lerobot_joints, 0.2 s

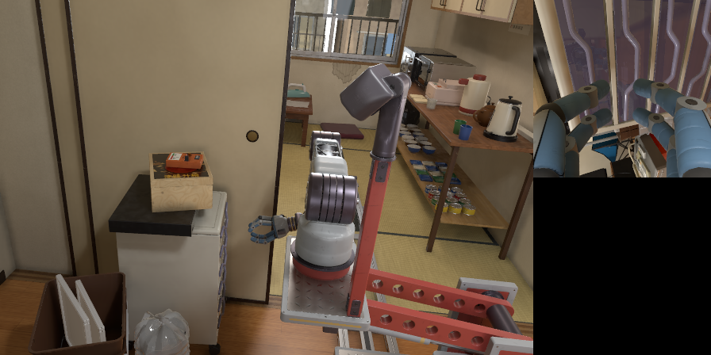R joints 90 86 82 81 75 13, 550 -521 529, 95 9 -29, -29 -3 -96, 24, tips 18 -20 147, 18 20 147, -18 20 147, -18 -20 147. Torso joints 292. Base. Camera 428 1014 1469, 5 -91 -41, -99 -8 7
{"j1.pos": 90.4, "j2.pos": 86.2, "j3.pos": 81.8, "j4.pos": 80.7, "j5.pos": 74.8, "j6.pos": 12.6, "grip.pos": 19, "thumb_x.pos": 18.4, "thumb_y.pos": -20.2, "thumb_z.pos": 146.5, "index_x.pos": 18.4, "index_y.pos": 19.8, "index_z.pos": 146.8, "middle_x.pos": -18.4, "middle_y.pos": 19.8, "middle_z.pos": 146.8, "ring_x.pos": -18.4, "ring_y.pos": -19.9, "ring_z.pos": 146.8, "t1.pos": 291.8, "forward.pos": 0.0, "left.pos": 0.0, "turn_left.pos": 0.0}

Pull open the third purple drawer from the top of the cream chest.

{"j1.pos": 90.8, "j2.pos": 85.6, "j3.pos": 82.3, "j4.pos": 80.3, "j5.pos": 74.9, "j6.pos": 12.6, "grip.pos": 19, "thumb_x.pos": 18.4, "thumb_y.pos": -20.2, "thumb_z.pos": 146.8, "index_x.pos": 18.4, "index_y.pos": 20.3, "index_z.pos": 147.1, "middle_x.pos": -18.4, "middle_y.pos": 20.3, "middle_z.pos": 147.1, "ring_x.pos": -18.4, "ring_y.pos": -20.4, "ring_z.pos": 147.1, "t1.pos": 266.0, "forward.pos": 0.0, "left.pos": -0.1, "turn_left.pos": 0.0}
